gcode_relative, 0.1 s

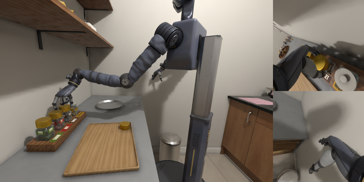R 442 -359 221, 0 0 -100, 100 0 0, 96, tips 15 -12 123, 21 106 124, 4 106 125, -13 107 122, -28 104 102. L 528 593 128, 0 0 -100, 11 -99 0, 66, tips 15 -6 124, 24 -87 125, 7 -87 126, -10 -41 66, -21 -39 60. Base. Camera -249 866 395, 61 -76 -22, -78 -63 2

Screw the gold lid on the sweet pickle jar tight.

T2 G91 G1 X0.0 Y0.0 Z0.0 A0.0 B0.0 C0.0 S64.4
T2 M100 (thumb) -0.1 -2.5 0.0
T2 M100 (index) 0.0 2.1 0.0
T2 M100 (middle) 0.0 2.4 0.0
